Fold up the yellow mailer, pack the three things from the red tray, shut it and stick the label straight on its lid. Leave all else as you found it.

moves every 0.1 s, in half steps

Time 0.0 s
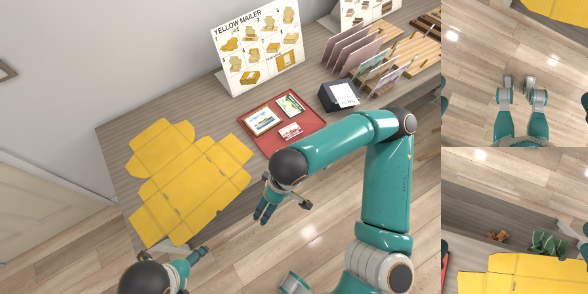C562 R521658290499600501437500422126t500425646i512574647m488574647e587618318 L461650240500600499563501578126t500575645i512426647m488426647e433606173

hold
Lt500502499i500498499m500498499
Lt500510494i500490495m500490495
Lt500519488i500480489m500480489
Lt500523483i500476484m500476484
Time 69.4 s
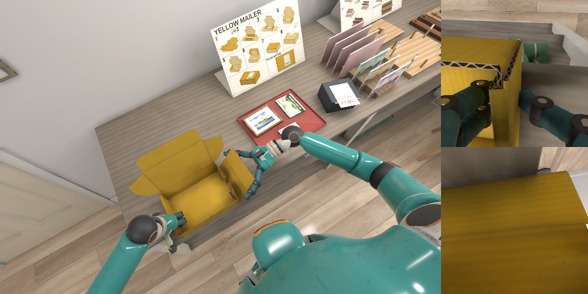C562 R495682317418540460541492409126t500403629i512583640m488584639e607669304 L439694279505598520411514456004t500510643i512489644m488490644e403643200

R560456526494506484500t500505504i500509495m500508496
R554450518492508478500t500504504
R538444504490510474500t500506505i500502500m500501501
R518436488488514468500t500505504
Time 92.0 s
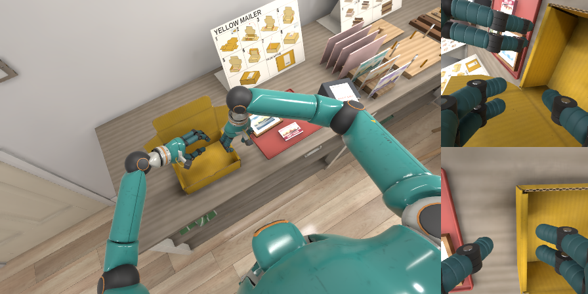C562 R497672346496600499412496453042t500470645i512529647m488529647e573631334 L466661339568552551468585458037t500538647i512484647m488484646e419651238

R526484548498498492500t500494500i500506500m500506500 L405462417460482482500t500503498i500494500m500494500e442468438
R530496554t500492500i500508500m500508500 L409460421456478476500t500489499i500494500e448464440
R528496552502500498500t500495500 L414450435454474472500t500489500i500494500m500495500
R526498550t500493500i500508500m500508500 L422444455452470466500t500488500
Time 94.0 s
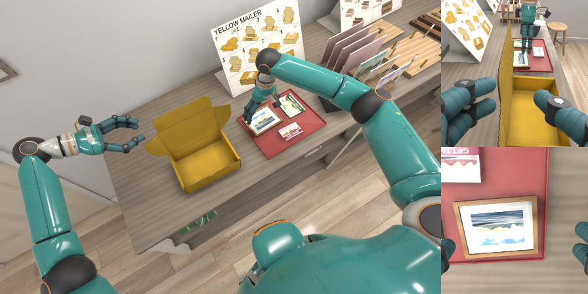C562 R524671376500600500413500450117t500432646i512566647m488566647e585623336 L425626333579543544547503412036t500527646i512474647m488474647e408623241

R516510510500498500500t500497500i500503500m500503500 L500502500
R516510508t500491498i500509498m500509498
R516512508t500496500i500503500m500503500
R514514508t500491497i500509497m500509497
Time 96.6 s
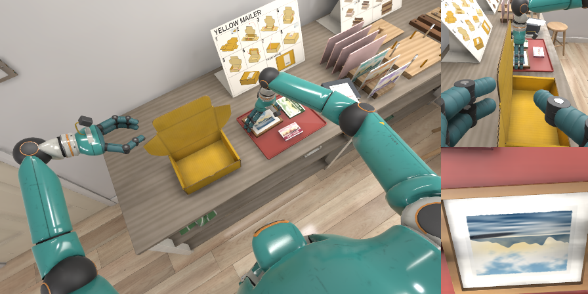C562 R528698386499600499415499447126t500415640i512586640m488586640e581634333 L426626333579543544547503412036t500527646i512474647m488474647e408623241

R504508502502500498500i500498501m500498501
hold
Ri500496502m500496502
Rt500504502i500493504m500493504
R500504500t500506503i500494503m500494503
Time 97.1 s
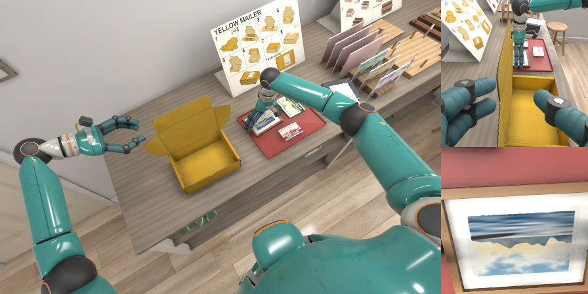C562 R528698386498600500415499447126t500415640i512586640m488586640e581634333 L426627333579543544547503412036t500527646i512474647m488474647e408623241

R500502500t500510504i500491504m500491504
R500500500t500512506i500489505m500489505
R500500500
hold
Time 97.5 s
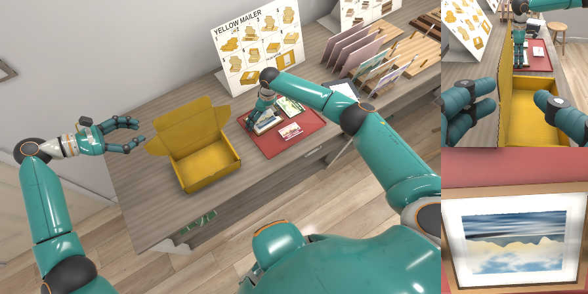C562 R528698386500600500415500447126t500423644i512579643m488579643e581633334 L426627333579543544547503412036t500527646i512474647m488474647e408623241

Rt500508503i500495502m500495502
Rt500509503i500495502m500495502
Ri500494503
Rt500509503i500493503m500494503
R498500498m500493503
R500486496t500510504
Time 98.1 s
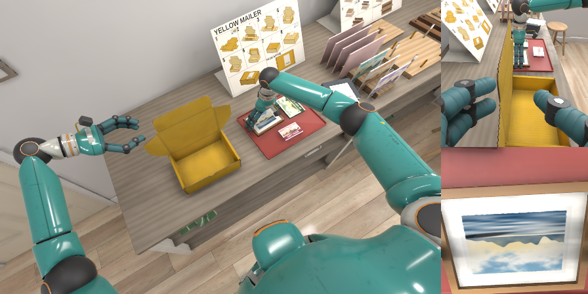C562 R528697386500600500415500447126t500424644i512578644m488578644e581633334 L426627333579543544547503412036t500527646i512474647m488474647e408623241

R500468494i500492503m500492503
R498434482
R492408464500502500500e530462510
R482402440500504500500
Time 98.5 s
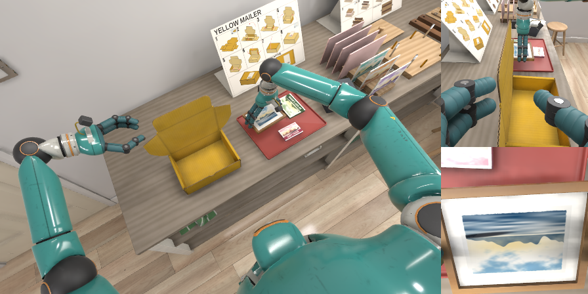C562 R527685382500600501415500448126t500424644i512578644m488578644e585629335 L426626333579543544547503412036t500527646i512474647m488474647e407623241

R471416418498506500500
R453444404498506500500
R439472400498504498500
R421492401498504498500
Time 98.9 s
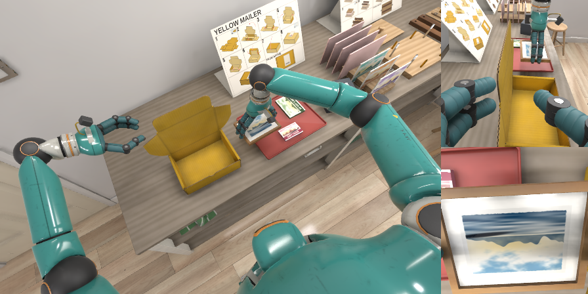C562 R515672361500600501413501452126t500424644i512578644m488578644e586627335 L426627333579543544547503412036t500527646i512474647m488474647e407623241

R409496407e432500499
R399500421e420486499
R392500435e404488491
R386504443e394498481
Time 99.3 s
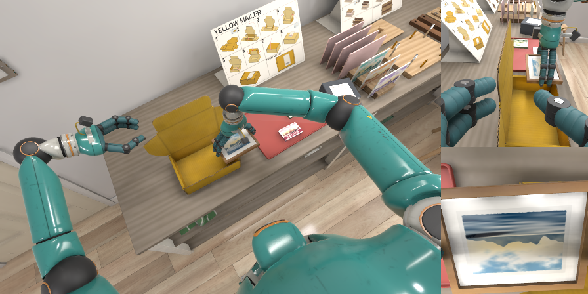C562 R493672345501600501412501452126t500424644i512578644m488578644e568626335 L426627333579543544547503412036t500527646i512474647m488474647e407623241

R382504445e388496471
R378508451
R384508461
R426506477
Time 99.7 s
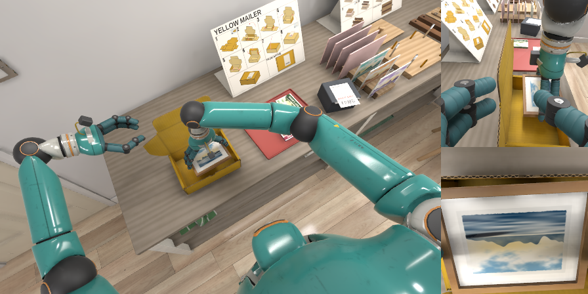C562 R468674336501600500412501452126t500424644i512578644m488578644e543624327 L425627333579543544547503412036t500527646i512474647m488474647e407623241

R474502492500500502500
hold
hold
hold
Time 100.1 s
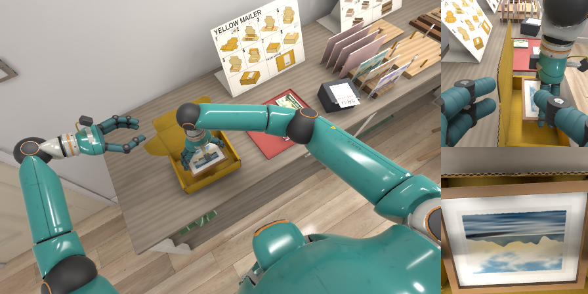C562 R467674336500600500412500452126t500424644i512578644m488578644e540624325 L426627333579543544547503412036t500527646i512474647m488474647e408623241

hold
R492548508498504500500
R486594514498508500500
R486602510
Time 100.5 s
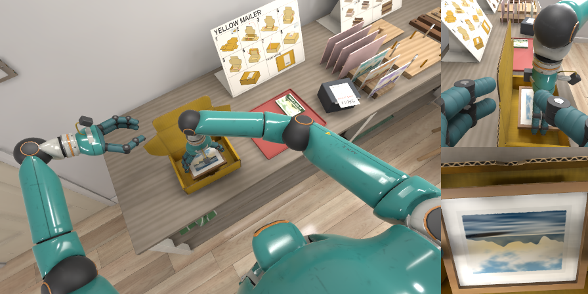C562 R465687337500600499410500456126t500424644i512578644m488578644e539628323 L426627333579543544547503412036t500527646i512474647m488474647e407623241

R488576506502504500500
R494554502
R500538500
R500518500500500502500
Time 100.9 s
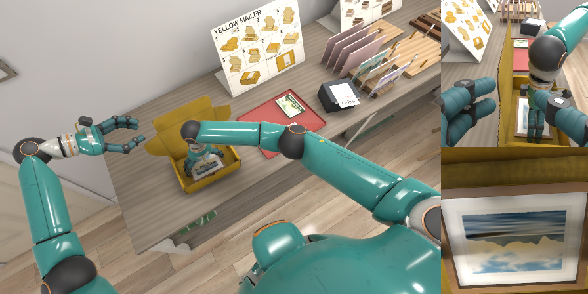C562 R464698338500600500410500456126t500424644i512578644m488578644e536633319 L426626333579543544547503412036t500527646i512474647m488474647e407623241

R500506502
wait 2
R500502500t500508503i500494503m500495503
R500504500t500503501i500498501m500498501
R500506500t500499500i500501500m500501500
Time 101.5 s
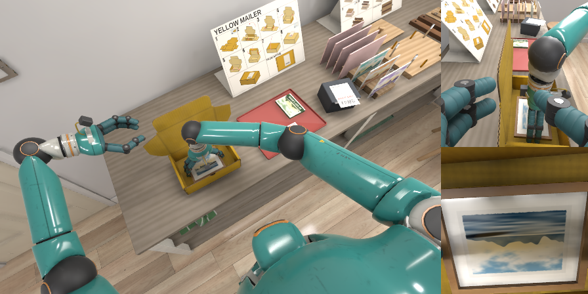C562 R464698338500600500410500457126t500424644i512579644m488579644e536634319 L426627333579543544547503412036t500527646i512474647m488474647e407623241

R500508500t500498499i500502499m500502499
R502508500t500497498i500503497m500503497
R502500500t500496498i500504497m500504497
R502462500t500492495i500506496m500506496
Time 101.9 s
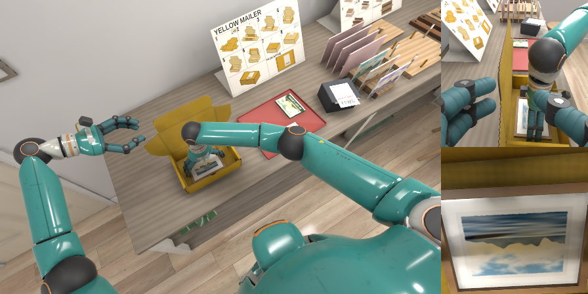C562 R464698338500600500410500456126t500420642i512581642m488581642e536634319 L425627333579543544547503412036t500527646i512474647m488474647e408623241

R504418500t500491494i500504498m500504498
R516390502t500495496m500502499e524450532
R534394506t500502501i500498502m500498502e534452536
R548424518t500507504i500499500m500499500e546470536
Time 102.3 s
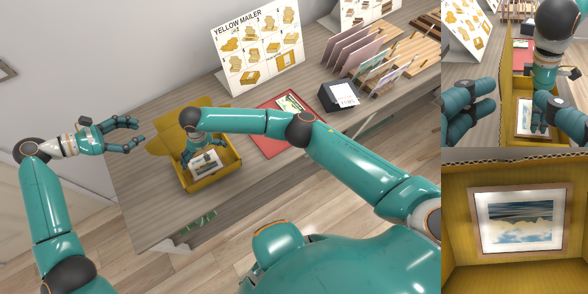C562 R467678338499600501410500457126t500413638i512585640m488585640e541625325 L425626333579543544547503412036t500527646i512474647m488474647e408623241

R558462528498500498500t500501502i500498502m500497502
R564480538t500503502i500496503m500495503
R566482545t500503502i500493505m500492505
R568488549t500506503i500494503m500496502
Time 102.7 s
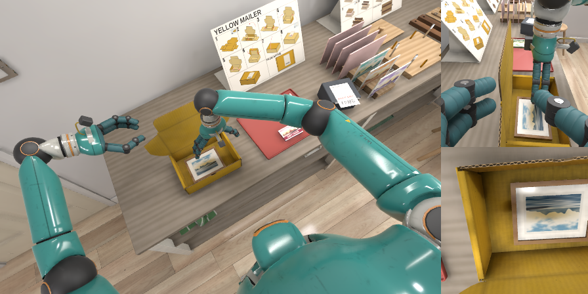C562 R481672346500600500410500457126t500418641i512581643m488580643e553624331 L426627333579543544547503412036t500527646i512474647m488474647e407623241

R570492553t500508504i500494503m500496502
R572494555t500508503i500494502m500496502
R574496557t500508502i500492502m500493502
R578498557t500507501i500491501m500491502
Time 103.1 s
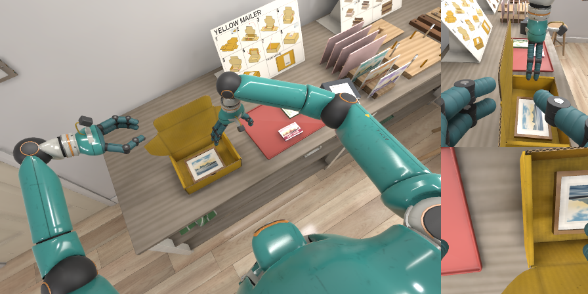C562 R496670357500600500410500457126t500427645i512573646m488574646e567623335 L426627333579543544547503412036t500527646i512474647m488474647e407623241

R580498559t500506501
R582498561t500503500i500495500m500494500
R584500559t500502500i500495500m500495500
R588502559t500502500m500495500e564486502
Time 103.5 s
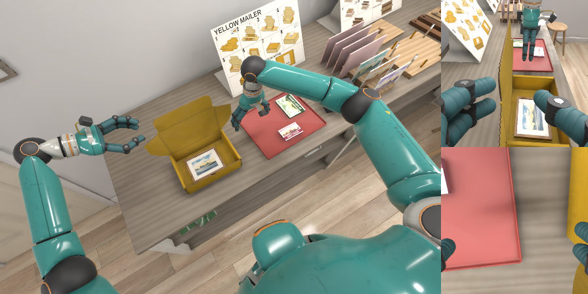C562 R514670369500600499410500457115t500433646i512565647m488565647e580622337 L426627333579543544547503412036t500527646i512474647m488474647e407623241

R592506559t500503500i500497500m500496500
R596508559502500500500t500503500i500498500
R600512559t500503500i500498500m500498500
R604516563t500501500i500499500m500499500
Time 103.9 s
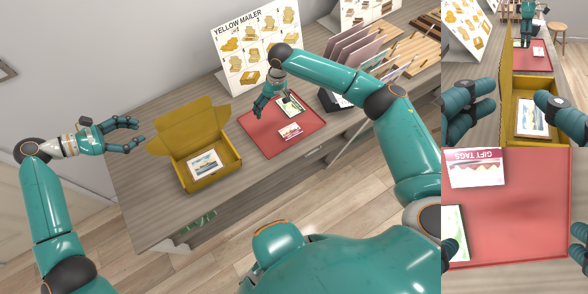C562 R535671382500600500410500457108t500436646i512561647m488561647e594620336 L426627333579543544547503412036t500527646i512474647m488474647e408623241

R604518563t500503501i500496501m500496501
R606520563t500502500i500499500m500499500
R600518557i500498500m500498500
R564512536t500506501i500495501m500495501
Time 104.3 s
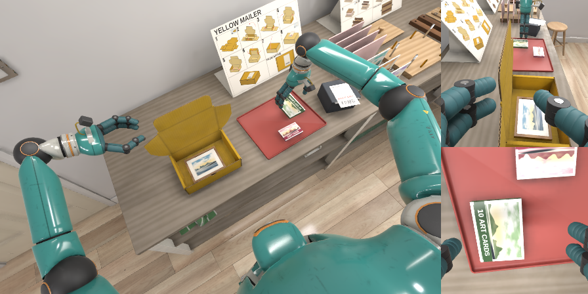C562 R558675394500600499410499457104t500439646i512559647m488559647e602620334 L426627333579543544547503412036t500527646i512474647m488474647e408623241

R522504512t500501500i500499500m500499500
Rt500500499i500501499m500501499
Rt500498499i500503499m500503499
hold
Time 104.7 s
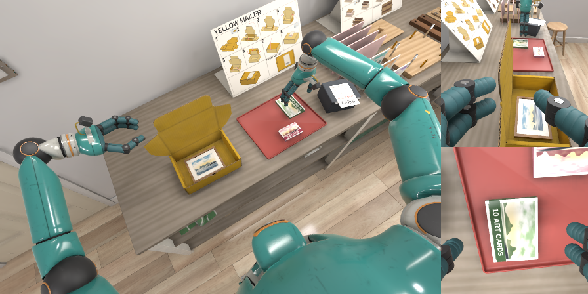C562 R561676396500600500410500457102t500440646i512559647m488558647e602620334 L425627333579543544547503412036t500527646i512474647m488474647e407623241

hold
R490546518500498500500t500503500i500498500m500498500
R484588534t500507501i500494501m500495501
R484594528500498500500t500502500i500499500m500499500
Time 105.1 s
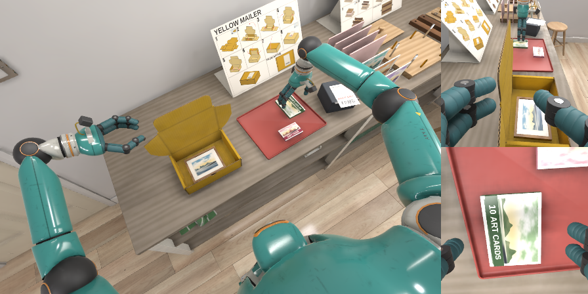C562 R559685399500600499410500456099t500442646i512558647m488558647e596624335 L426627333579543544547503412036t500527646i512474647m488474647e408623241

R492570516t500505500i500497500m500497500
R498552506t500500499
R500538500502500500500t500501500i500498500m500498500
R500518500t500505500i500494500m500494500
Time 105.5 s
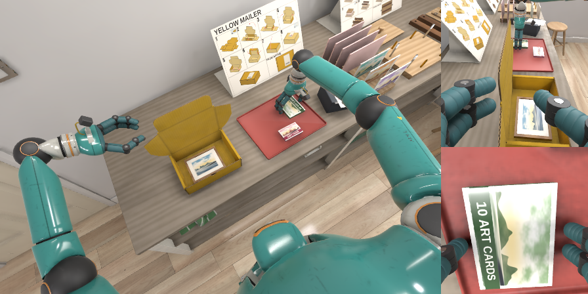C562 R558697401500600500411500455093t500445646i512555647m488555647e590629334 L426626333579543544547503412036t500527646i512474647m488474647e408623241

R500508500t500499500i500499500m500499500
R500508500i500501500m500501500
hold
Rt500502500i500498500m500498500
Rt500504500i500496500m500496500
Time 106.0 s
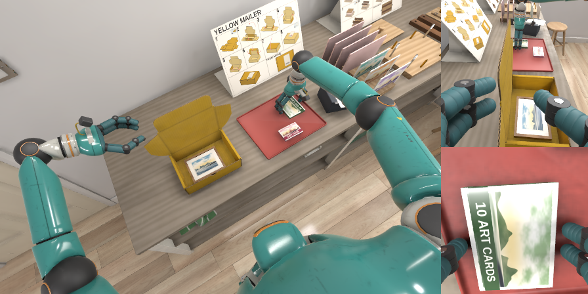C562 R558697401500600500411500455092t500445645i512553646m488553647e590629334 L426627333579543544547503412036t500527646i512474647m488474647e408623241

R502506500t500509500i500493500m500493500
Rt500513501i500489501m500490501
R502506500t500513500m500490500
Rt500511500i500491500m500491500
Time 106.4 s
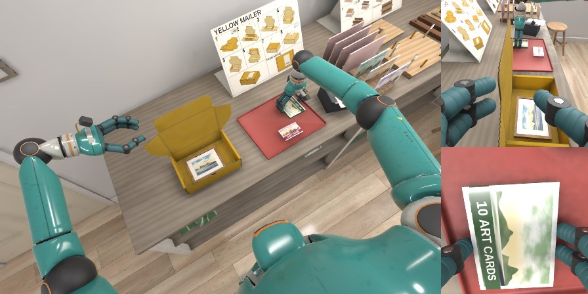C562 R559697402500600500411500455077t500452646i512547647m488546647e590629334 L426627333579543544547503412036t500527646i512474647m488474647e408623241

Rt500509500i500492500m500493500
Rt500510500i500491500m500492500
R500504500t500511500i500491500m500491500
R502492500t500512499i500490499
R500476496
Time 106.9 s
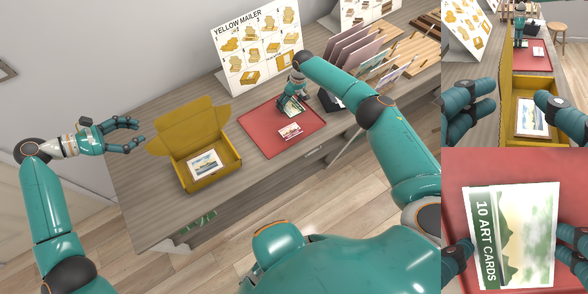C562 R559697401500600500411500455076t500453646i512546647m488546647e590629335 L425627333579543544547503412036t500527646i512474647m488474647e408623241

R498450486e532474502
R490430474
R470430456
R446442438
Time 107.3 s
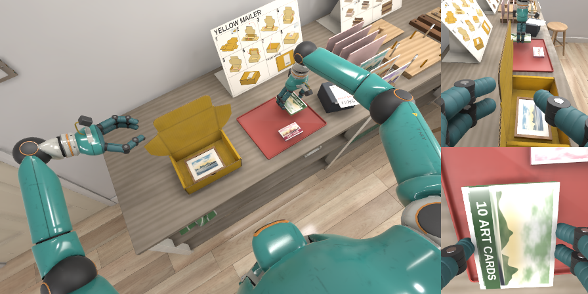C562 R556684396500600501411500455075t500453645i512545646m488546647e598623334 L426626333579543544547503412036t500527646i512474647m488474647e408623241

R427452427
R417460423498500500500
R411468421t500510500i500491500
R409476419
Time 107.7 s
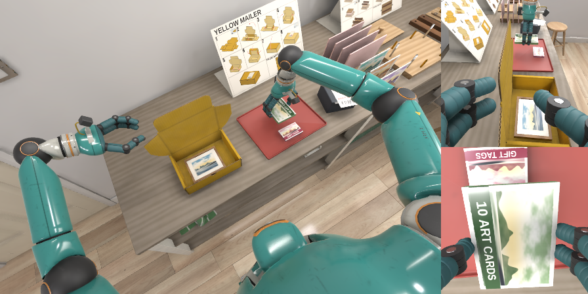C562 R538675381500600501410500455076t500453646i512545646m488545647e597622335 L426627333579543544547503412036t500527646i512474647m488474647e408623241

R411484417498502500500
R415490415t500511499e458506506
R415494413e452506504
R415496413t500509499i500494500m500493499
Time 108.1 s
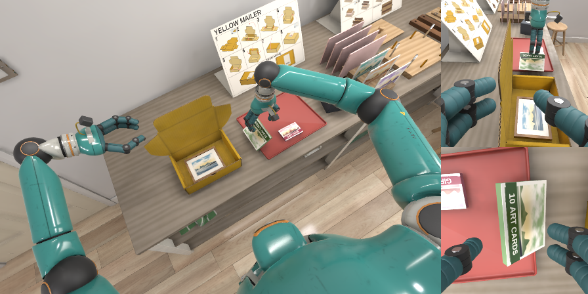C562 R519673363500600501410500456060t500462645i512538646m488539647e588624336 L426627333579543544547503412036t500527646i512474647m488474647e408623241

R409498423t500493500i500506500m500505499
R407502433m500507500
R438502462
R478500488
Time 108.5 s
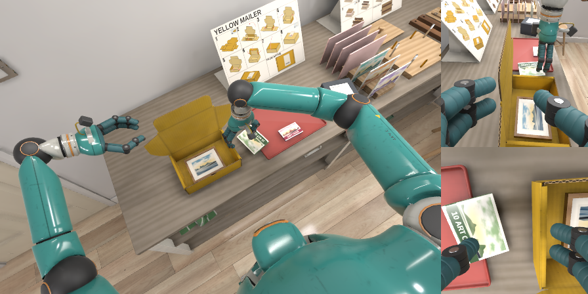C562 R501672349500600500410500456070t500456645i512543646m488543646e573626335 L425627333579543544547503412036t500527646i512474647m488474647e408623241

Rm500501500
R502500502500500500500t500499500i500501500m500501500
R518504518504492494500t500496500i500504500m500504500
R544508544508480486500t500499500i500501500m500501500
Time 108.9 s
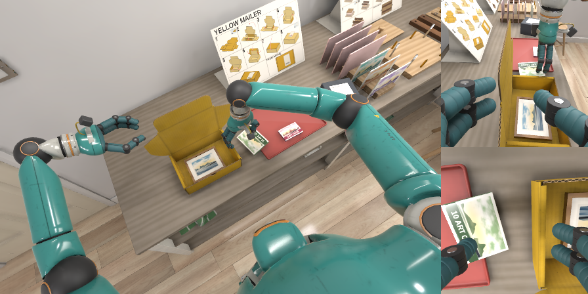C562 R502673351502600502411502454074t500454645i512545646m488545647e573625335 L426627333579543544547503412036t500527646i512474647m488474647e408623241

R554518554510476484500t500493500i500507500m500507500
R548530546510478484500t500499500i500501500m500501500
R532546532510486484500t500491500i500509500m500509500
R518556518510494486500t500498500i500501500m500501500
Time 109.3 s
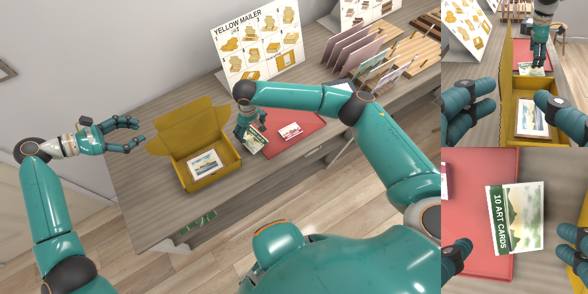C562 R513678361513599509420516442083t500449645i512549647m488549647e577625336 L426627333579543544547503412036t500527646i512474647m488474647e408623241

R508566506508498490500t500492500i500509500m500509500
R504572502506498494500t500494500
R502564502502500496500
R500544500
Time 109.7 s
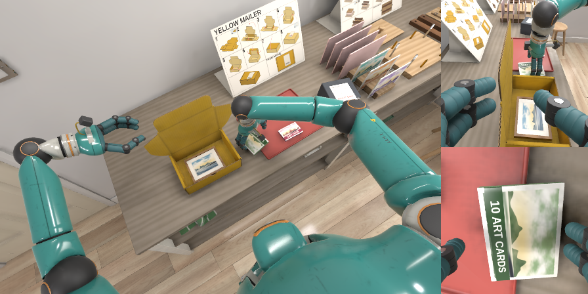C562 R514693362519597513422523442099t500442645i512557647m488557647e575631334 L426627333579543544547503412036t500527646i512474647m488474647e408623241

R500524500
hold
hold
hold
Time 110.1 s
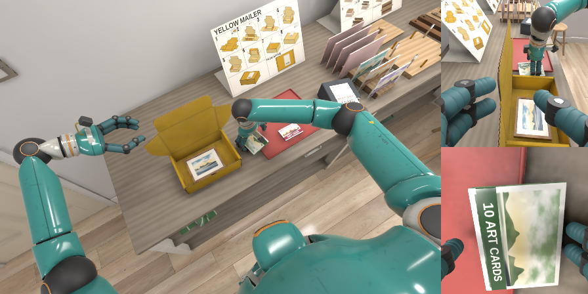C562 R514695362518597513422522442099t500441645i512557647m488557647e575632334 L426627333579543544547503412036t500527646i512474647m488474647e408623241

R498508498t500503500i500499500m500499500
Rt500505500i500498500m500498500
R496508496502500498500t500509501i500495501m500495501
R496508496t500510501i500494501m500494501
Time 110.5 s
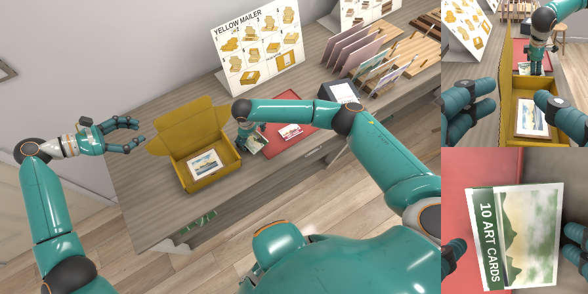C562 R513695361518598513422522442092t500446645i512555647m488554647e574632334 L426627333579543544547503412036t500527646i512474647m488474647e408623241

Rt500512501i500492501m500492501
R498508498t500507500i500495500m500495500
Rt500507499i500493500m500493500
Rt500506499i500492500m500493500
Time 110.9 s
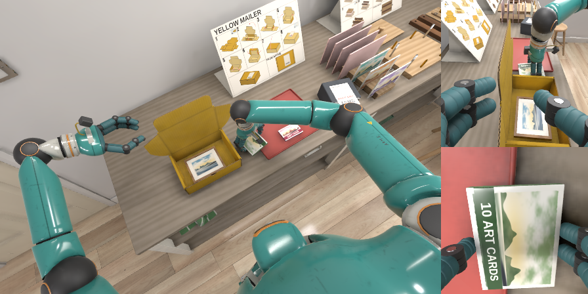C562 R512695361517598513422522442078t500455646i512550647m488549647e574633333 L425627333579543544547503412036t500527646i512474647m488474647e408623241

hold
Rt500509499i500490500m500490500
Rt500510499i500489500m500489500
R504504502t500512499i500488500m500488500
R504494502i500487500
R504480500500504500500
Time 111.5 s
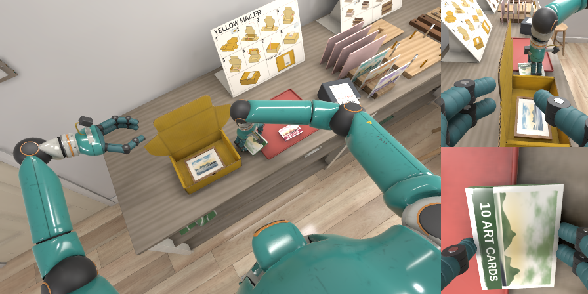C562 R513695361518597513422523442075t500455646i512548647m488548647e574632333 L426627333579543544547503412036t500527646i512474647m488474647e408623241

R502460498490526520500i500489500
R500442496480546536500
R498420488482532530500
R484408474490504514500
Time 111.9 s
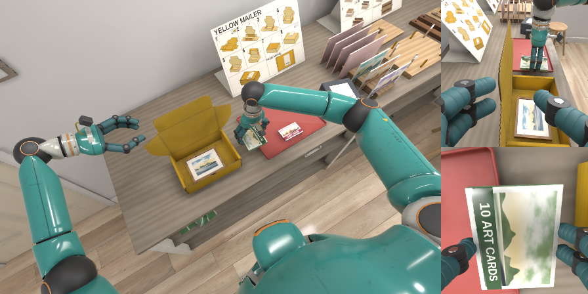C562 R512681358500600501409501459075t500455646i512548647m488547647e582630334 L426626333579543544547503412036t500527646i512474647m488474647e408623241

R454426462
R426458451498496500500e436478502
R404482445
R392490443
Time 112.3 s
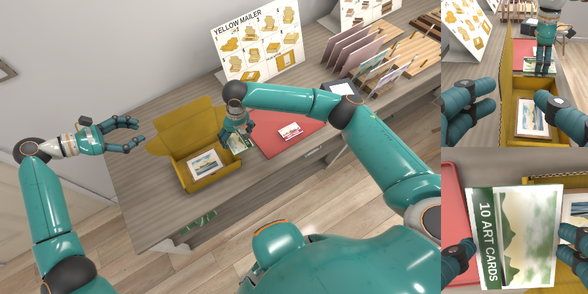C562 R495672348499600500410499457075t500455646i512548647m488547647e570625335 L426626333579543544547503412036t500527646i512474647m488474647e408623241

R388500447
R388502453
R386508457
R394512463
